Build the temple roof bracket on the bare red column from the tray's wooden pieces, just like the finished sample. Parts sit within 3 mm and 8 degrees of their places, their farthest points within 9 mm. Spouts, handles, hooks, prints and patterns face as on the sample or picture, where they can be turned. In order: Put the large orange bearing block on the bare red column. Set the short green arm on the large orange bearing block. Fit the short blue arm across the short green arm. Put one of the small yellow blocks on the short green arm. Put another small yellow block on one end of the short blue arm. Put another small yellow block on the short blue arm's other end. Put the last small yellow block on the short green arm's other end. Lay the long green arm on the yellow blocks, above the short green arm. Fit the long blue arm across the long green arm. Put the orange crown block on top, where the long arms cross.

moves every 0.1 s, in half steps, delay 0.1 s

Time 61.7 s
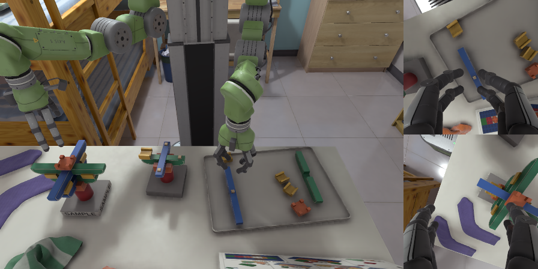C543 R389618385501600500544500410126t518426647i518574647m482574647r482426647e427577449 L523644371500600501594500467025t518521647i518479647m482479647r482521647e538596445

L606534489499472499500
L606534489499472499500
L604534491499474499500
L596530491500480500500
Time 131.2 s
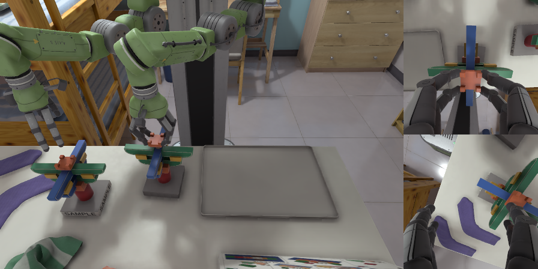C543 R389619385501600500544500410126t518426647i518574647m482574647r482426647e427579449 L465623378501600500400501510033t518525646i518475646m482475646r482524646e510573440

hold
L503506503499500499500
L504514504497500500500
L504516504
L503512503
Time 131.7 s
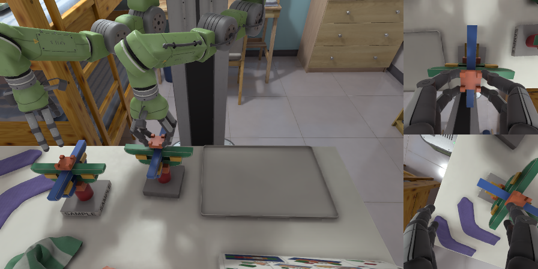C543 R389619385501600500544500410126t518426647i518574647m482574647r482426647e427579449 L465624378501600499400501510033t518525646i518475646m482475646r482524646e511574440

L501512501
L503512503
L504512504
L504512504
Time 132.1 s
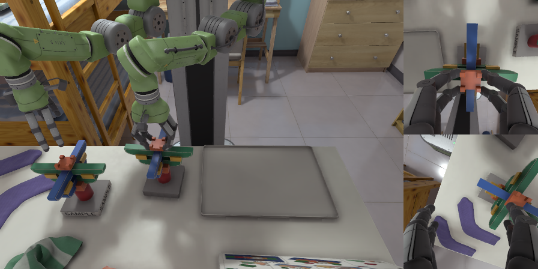C543 R389618385501600500544500410126t518426647i518574647m482574647r482426647e427579449 L465627378501600498400501510033t518525646i518475646m482475646r482525646e511576441

L503510505
hold
hold
hold
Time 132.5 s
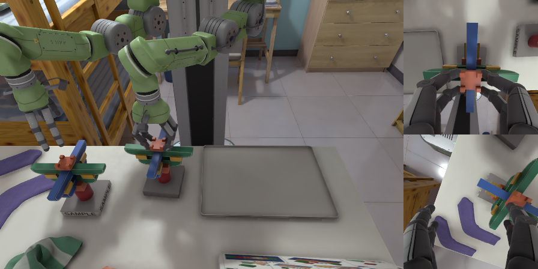C543 R389618386501600500544500410126t518426647i518574647m482574647r482426647e427579448 L465627378500600498400500510033t518525646i518475645m482475646r482524646e511576441

L503506503
L501502501
L501502501
L501502501
L501506501
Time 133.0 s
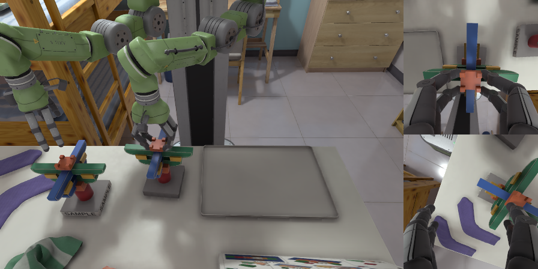C543 R389619385501600500544500410126t518426647i518574647m482574647r482426647e427579448 L465627378500600498400501510033t518525646i518475646m482475646r482524646e511576441

L501508501
hold
L503510503
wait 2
L503504503t500492498i500513497m500513497r500487497
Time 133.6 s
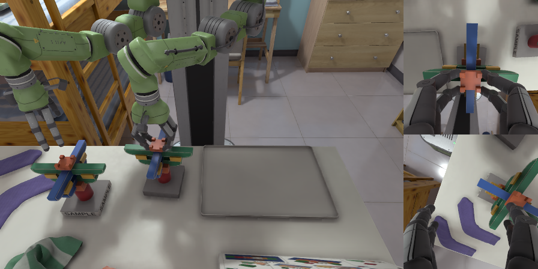C543 R389618386501600500544500410126t518426647i518574647m482574647r482426647e427579448 L465627378500600498400501510033t518524646i518475645m482475646r482524646e511576440

L503500503t501500500i500501500m500501500r500499500
L503500503t500501500i500499500m500499500r500501500
L503500503t500501500i500499500m500499500r500501500
Lt500502500i500498500m500498500r500501500
Lt500502500i500498500m500498500r500502500
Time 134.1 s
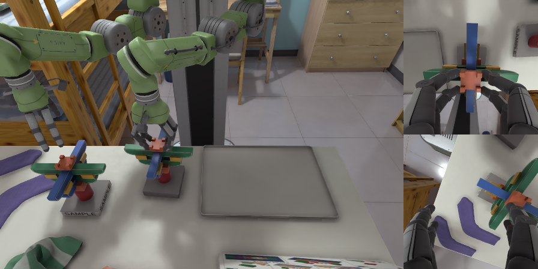C543 R389619385501600500544500410126t518426647i518574647m482574647r482426647e427579448 L465627378501600499400501510038t518527646i518473646m482473646r482527646e511576440

Lt500507500i500494500m500493500r500507500
Lt500505500m500494500r500507500
Lr500505500
L501494501
L503472503t500501501i500499501
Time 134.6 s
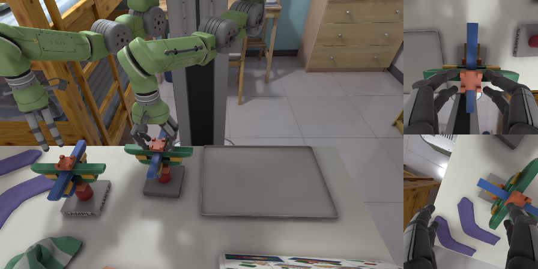C543 R389618385501600500544500410126t518426647i518574647m482574647r482426647e427579449 L465627378501600498400501510049t518533646i518468646m482467646r482533646e511576440

L507450501
L535442494
L567450485
L592470477500500500500
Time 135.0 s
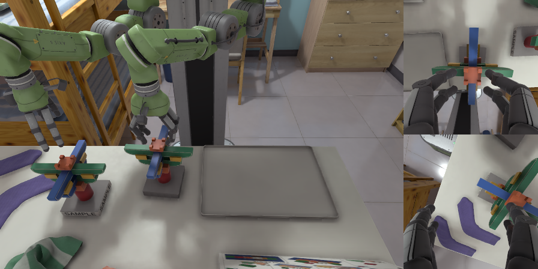C543 R389619385501600500544500410126t518426647i518574647m482574647r482426647e427579449 L468619377500600498400501510051t518534647i518467647m482467646r482533646e512572440

L602488473
L606498471
L605498472
L598498474
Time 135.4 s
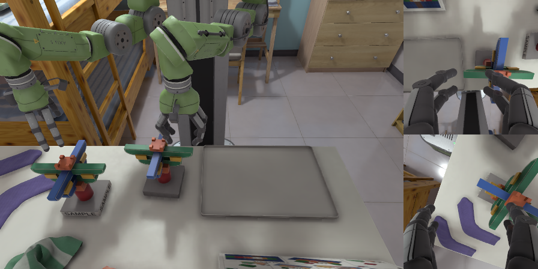C543 R389618385501600500544500410126t518426647i518574647m482574647r482426647e427579449 L488616371500600498400500510051t518534647i518467647m482467646r482533646e522571440

L586500478
L567500485
L549498490
L525498496
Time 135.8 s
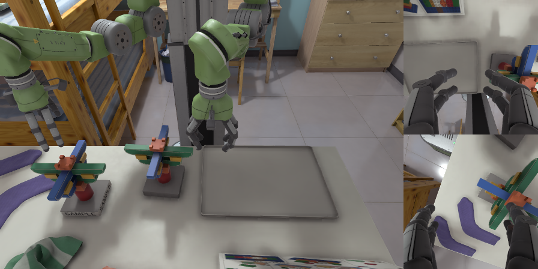C543 R389618385501600500544500410126t518426647i518574647m482574647r482426647e427579449 L505616366500600498400500510051t518534647i518467647m482467646r482533646e530571439

hold
hold
hold
hold
